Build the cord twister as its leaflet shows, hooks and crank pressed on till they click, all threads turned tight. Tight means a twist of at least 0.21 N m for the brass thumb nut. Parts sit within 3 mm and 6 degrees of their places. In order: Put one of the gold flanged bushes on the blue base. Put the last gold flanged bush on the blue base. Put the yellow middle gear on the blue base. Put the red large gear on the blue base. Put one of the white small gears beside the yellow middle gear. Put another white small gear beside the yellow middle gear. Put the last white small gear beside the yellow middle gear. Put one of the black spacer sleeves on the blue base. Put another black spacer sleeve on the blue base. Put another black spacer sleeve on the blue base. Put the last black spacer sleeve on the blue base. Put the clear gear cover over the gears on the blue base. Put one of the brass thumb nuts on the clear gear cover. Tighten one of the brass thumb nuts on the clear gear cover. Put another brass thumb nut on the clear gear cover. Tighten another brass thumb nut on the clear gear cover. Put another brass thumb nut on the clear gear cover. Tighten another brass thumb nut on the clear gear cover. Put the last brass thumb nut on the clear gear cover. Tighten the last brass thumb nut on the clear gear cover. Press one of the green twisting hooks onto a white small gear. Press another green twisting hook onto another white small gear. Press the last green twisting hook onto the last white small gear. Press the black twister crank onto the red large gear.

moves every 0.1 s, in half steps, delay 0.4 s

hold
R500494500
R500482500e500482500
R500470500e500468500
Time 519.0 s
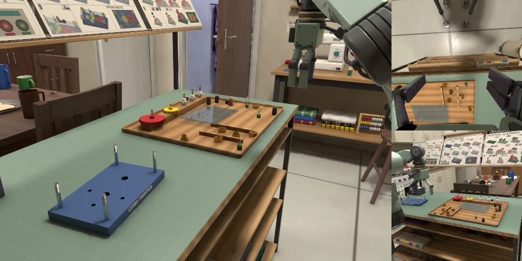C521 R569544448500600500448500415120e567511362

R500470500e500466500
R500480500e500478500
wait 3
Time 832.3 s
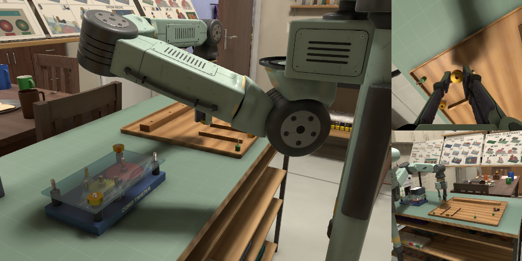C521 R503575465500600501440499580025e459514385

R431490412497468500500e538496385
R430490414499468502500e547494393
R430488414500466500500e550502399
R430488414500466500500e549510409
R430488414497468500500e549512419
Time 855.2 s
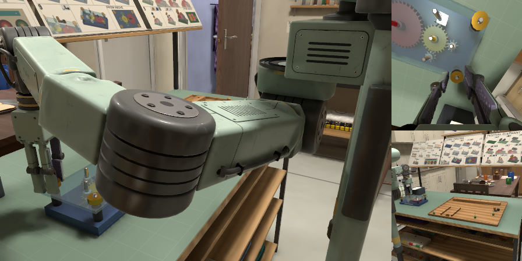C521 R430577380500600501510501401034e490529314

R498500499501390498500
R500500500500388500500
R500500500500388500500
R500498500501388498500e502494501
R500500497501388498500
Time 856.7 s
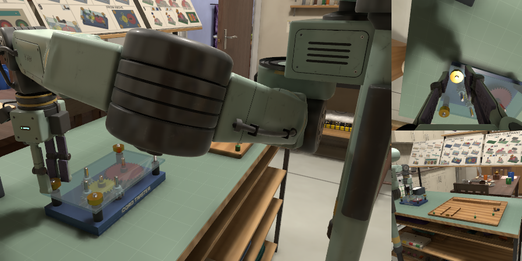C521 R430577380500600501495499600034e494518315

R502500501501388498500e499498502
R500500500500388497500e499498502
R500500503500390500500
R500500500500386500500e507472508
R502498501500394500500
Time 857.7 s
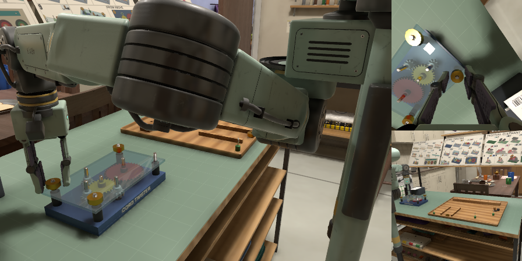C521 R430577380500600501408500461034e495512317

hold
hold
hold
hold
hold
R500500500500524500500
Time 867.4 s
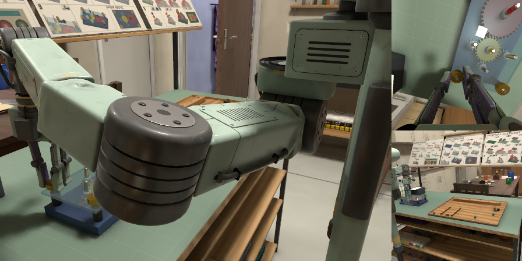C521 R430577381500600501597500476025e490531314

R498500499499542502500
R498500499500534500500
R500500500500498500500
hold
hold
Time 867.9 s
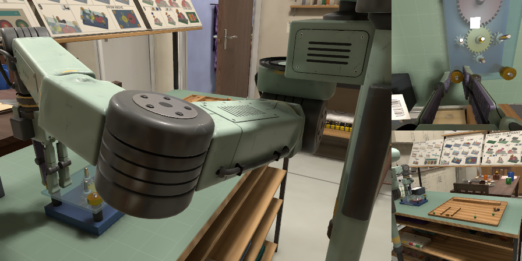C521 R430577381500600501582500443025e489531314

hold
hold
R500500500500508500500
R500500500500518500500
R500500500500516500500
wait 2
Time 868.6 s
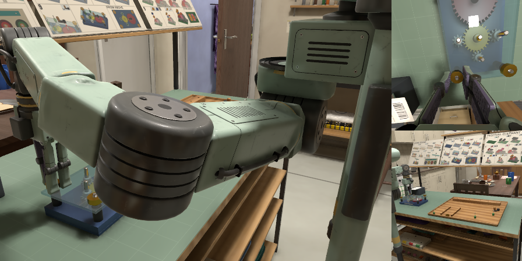C521 R430577381500600501582500443025e489531314

R498500499500504500511
hold
R500500500
hold
R503496502500500500508
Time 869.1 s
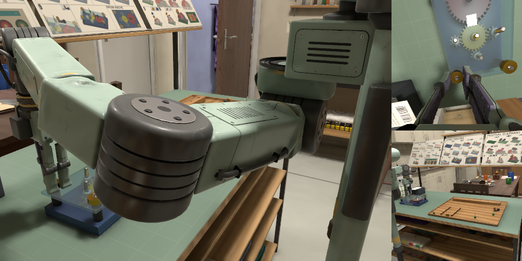C521 R430577381500600501578500437025e489532314

R510480510501502498500e503480502
R525462524502504497500e508452506
R549466545504514495500e508456506
R570478566508524493500
R578488575510528490500
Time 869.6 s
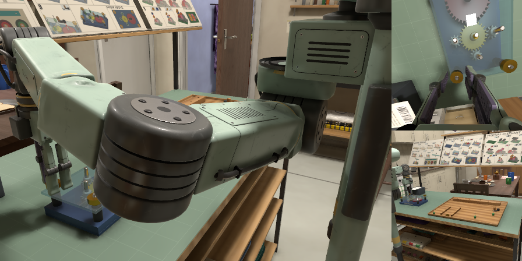C521 R430576381501600501577500436043e489530314

R581488578509530489500
R583490579509532489500
R585494580507532488500
R585498580507530488500
R583500579505530486500
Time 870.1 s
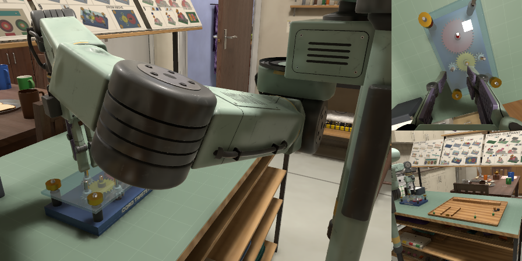C521 R446569396507600506564500424044e488525317

R583500579507530485500e454500550
R581500578507530485500
R585500580507530488500
R583500579507530488500
R583500576504530485500
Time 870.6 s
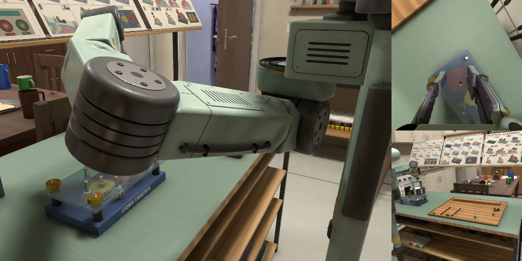C521 R468568416519598507541499409044e477525327

R583500579501530486500e450494598
R581500578501530486500
R583500576503530487500
R581500578503530487500
R583502579501530486500
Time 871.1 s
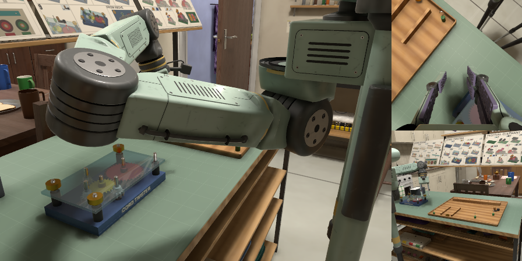C521 R490568437532595503514499401044e464525349

R581506578500530487500e484506626
R581510575500528487500e494510626
R581516575500528487500e502516628
R578522573497528488500e512520628
R573524569497526488500
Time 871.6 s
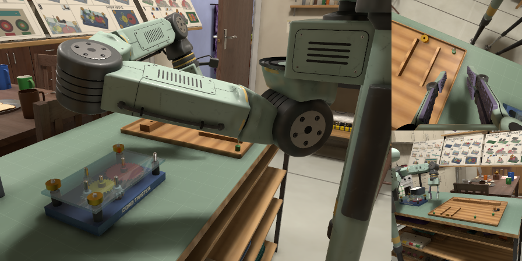C521 R512569458543590493486499401044e456526381

R570524566499524489500
R552530547500518493500
R538534526501512496500
R521528511
R509520505
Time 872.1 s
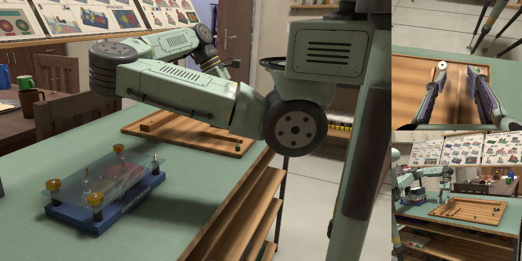C521 R533573477549584478460499408044e460531415

R503510500500500500500
hold
hold
hold
hold
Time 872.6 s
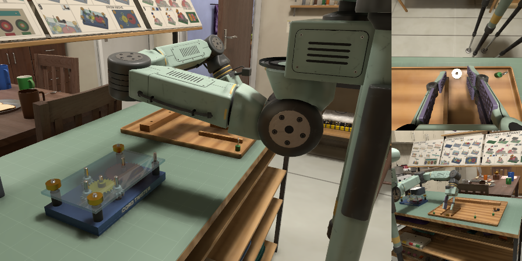C521 R541580482549583474453500412044e462536422

R508514496500500500492
R515528491
R515532491
R509528495
R507520498501500498500
R504516498
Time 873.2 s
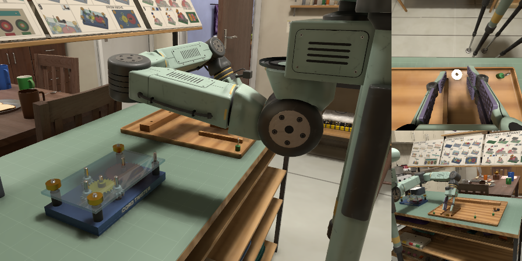C521 R542583481549583474453500412041e462537422

hold
hold
hold
R500500500500500500482
hold
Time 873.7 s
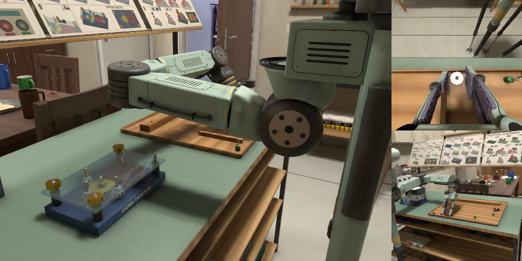C521 R544588480550583474453500412036e461540422

hold
hold
hold
hold
hold
hold
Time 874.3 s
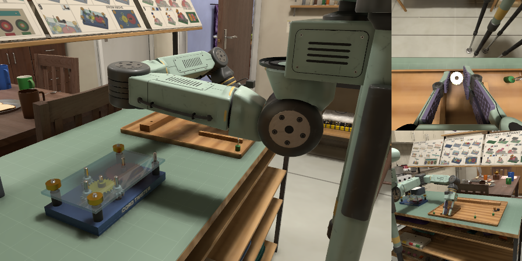C521 R544588480550583474453500412027e461540422

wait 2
R494476498500498500500
R486448495500494500500
R475428480500482500500e483460447
R464422462500470500500e478454417
R454420452500464500500e476454393
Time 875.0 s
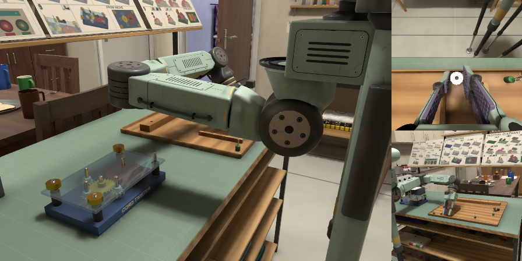C521 R543587480550583474454500411027e461539422

R452422448498462499500e481462384
R450438447498462499500e487474382
R445452443498460499500e495480372
R442470441498456499500
R441482439498452499500
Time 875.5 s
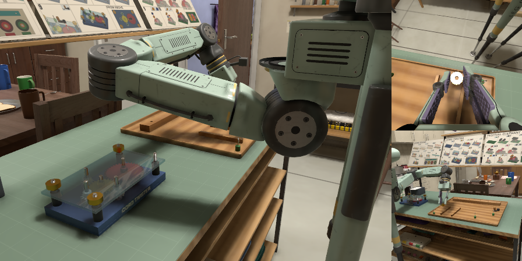C521 R532565469555583491482501402027e456528399

R438492437498450499500
R438498437500452500500
R433500433500450500500e554508355
R436500433500450500500
R437500434500452500500
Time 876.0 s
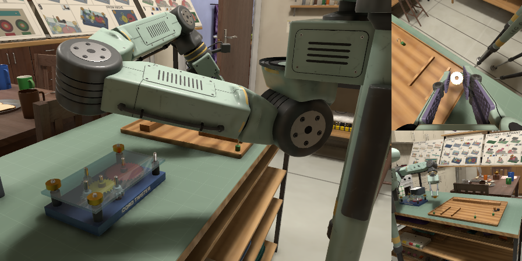C521 R518559455555583512521501402027e458526362

R434500434498452499500
R433500433498450499500
R433502433499450502500e594508408
R436506433499450502500e597506420
R436508433497450500500e594510431
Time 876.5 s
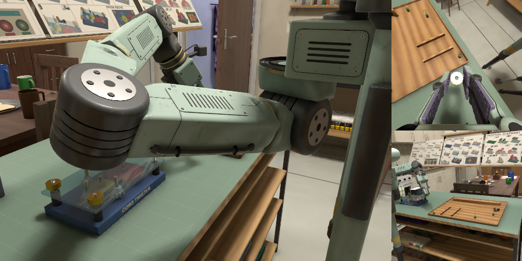C521 R501559437544582536562501422027e476530327

R434512434498452499500e589510443
R436516438500454500500
R449524451499462502500
R468528466499474502500
R483526482
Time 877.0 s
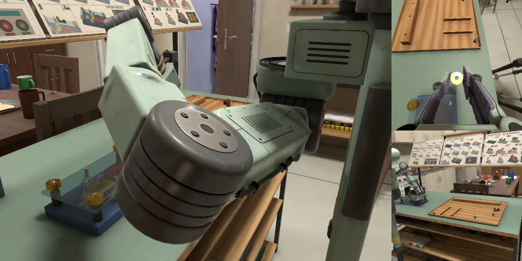C521 R481561417521582553592500462027e501534306

R494518495500496500500
R498510499
hold
hold
hold
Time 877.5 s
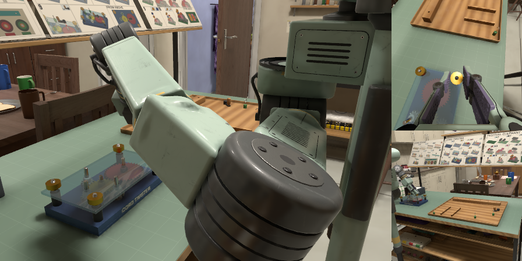C521 R475567411512582555597501477027e512537301

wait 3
R502502501
R502506501499500502500
R500510503497500500500
R499512502
R500510500
R500510500
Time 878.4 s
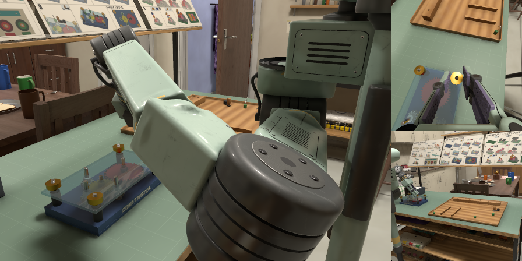C521 R475568411512583555597501477027e512537301

R500510500499502502500
R500510500
R500512500500500500500
R500512500
R500510500
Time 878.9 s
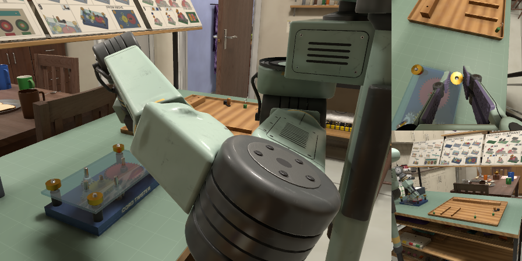C521 R475571411512583554597501477027e511538301

R500510500
R500510500
R500510500
R500506503
R500500500
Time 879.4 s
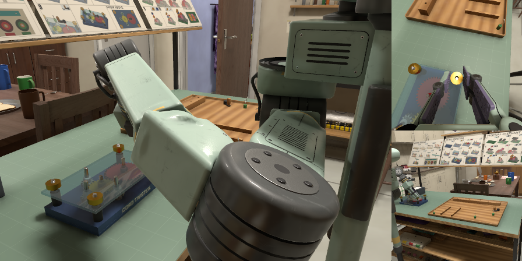C521 R475574411512583554597501477027e511539301

hold
hold
hold
hold
hold
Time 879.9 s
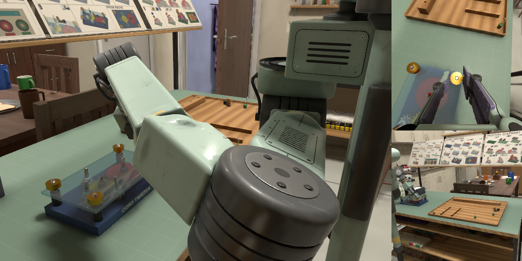C521 R475574411512583554597501477027e512540300

R500500503500500500511
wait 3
R500500500500496500500
R500500500496476499500
R502500501490454500500
R502500501488440499500
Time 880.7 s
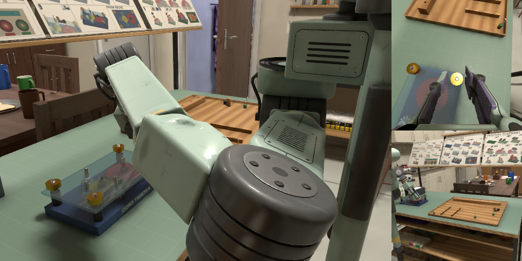C521 R475574411512583554597501477038e511539301

R499498502490442497500
R494498501494464498500
hold
R498500499
R500498500500500500500
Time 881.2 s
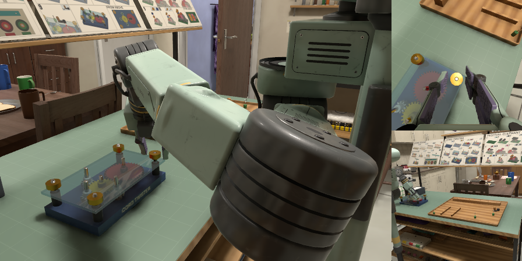C521 R476574412495587549599499511038e519525301

hold
R500500500
hold
R501502496
R500504493
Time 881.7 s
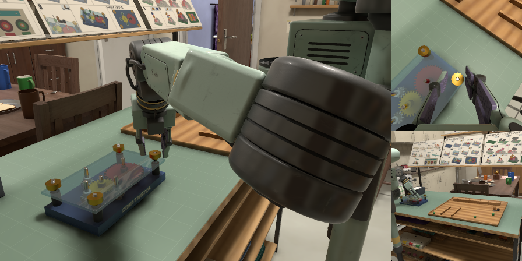C521 R475574412490588547598499522038e520522301

hold
hold
hold
R500500497498500499500
R502502494
R501502496
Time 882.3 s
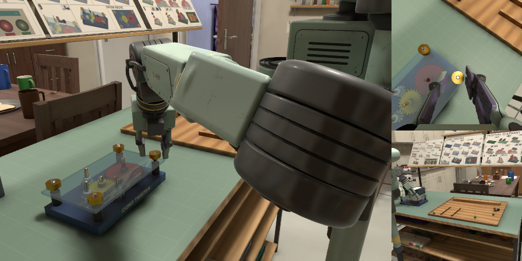C521 R475574411490588547598499522038e521523301

hold
hold
hold
R501502496501502498500
R502502494501502498484
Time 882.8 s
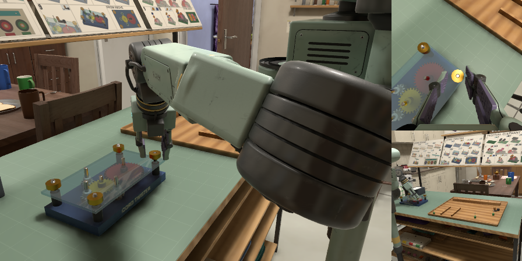C521 R475575410491588546598499522038e521523301

R501502496
hold
hold
hold
hold
R496500499499504504500
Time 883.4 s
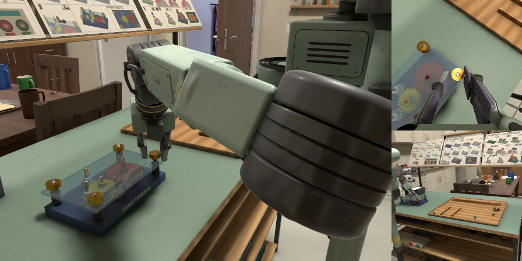C521 R476575409492588547598498521026e522524300

R496500499496536522500
R496500499492572540500
R496500499491590548506e474556495
R497502500491594551500
R497502500491594551500
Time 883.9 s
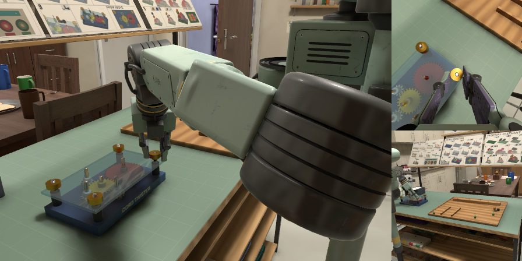C521 R476575409492588547600508503026e521526300

R499502502491594551500
R499502502492592550500
R499502502492594550500
R497502500494574541500e485538506
R496502502497536520500
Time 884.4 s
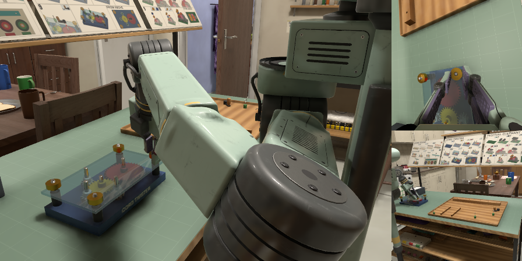C521 R476575409492588546564540434023e514542299

hold
hold
R500500500500500500500
hold
hold
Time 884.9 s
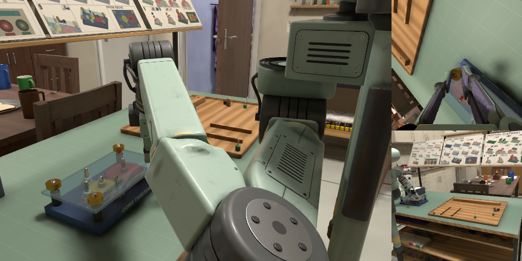C521 R476575409492588547512547413022e511550300

hold
hold
R499500502500500500512
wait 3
R501500498501498498500
R501500498502470484500
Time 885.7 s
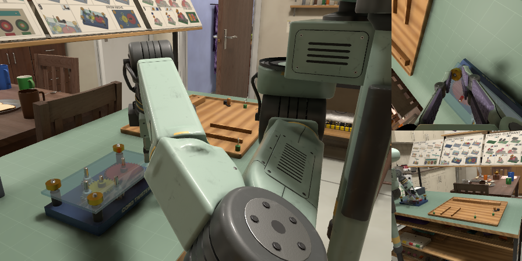C521 R476575409492588546512547413025e510550301

R500500500506436466500
R500500500507416455500
R500500500508410453500
R500500500508412453500e524444498
R500502500508410453500
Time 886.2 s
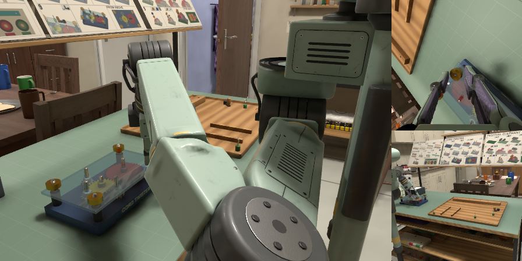C521 R476575409493588546528547416034e512547300

R498502499508410453500
R498500499508410453500
R500498500509410452500e530434508
R500500500509410452500
R501500498508412453500
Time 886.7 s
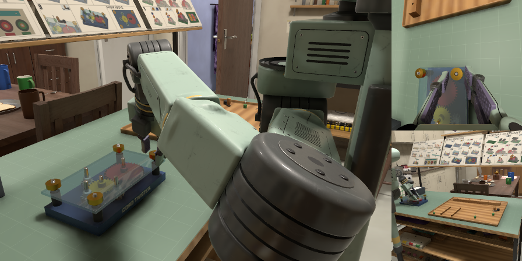C521 R475575409492588546596519480034e518532299

R501500498508412453500e521458511
R500500500507410452500e503490502
R498500499507412455500e498504499
R500500500506440469500
R501500498503476487500e503500500
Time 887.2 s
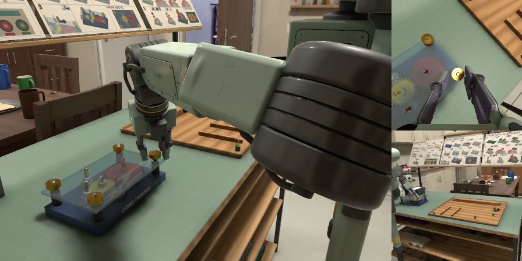C521 R476575409492588547583480551034e525516302

hold
hold
R502500501
R503500502500502500481
hold
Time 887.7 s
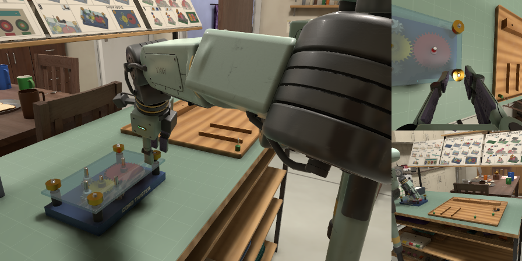C521 R476575409492588547539459583034e525516302

R500500500500500500500
hold
hold
hold
hold
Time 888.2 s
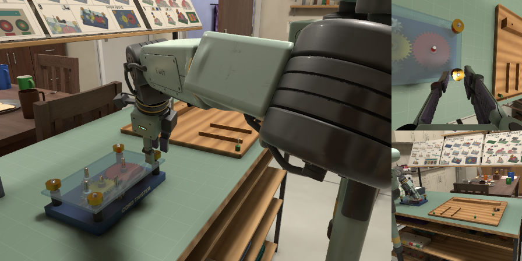C521 R476575409493588547539459583026e525516302

hold
R500504503499502502500
R500506503498514509500
R500506503498528516500
R500506503498536519500
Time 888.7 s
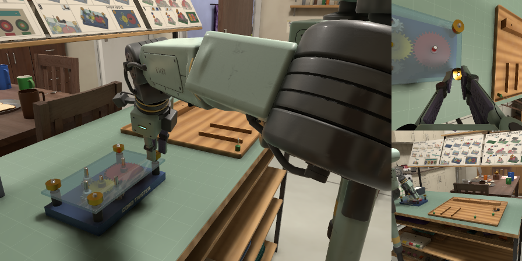C521 R476574409493588547539459583017e526517302

R502506504495538519500
R502508504495538519500
R502508504494538521500
R502510504497536520500
R504510505495536519500
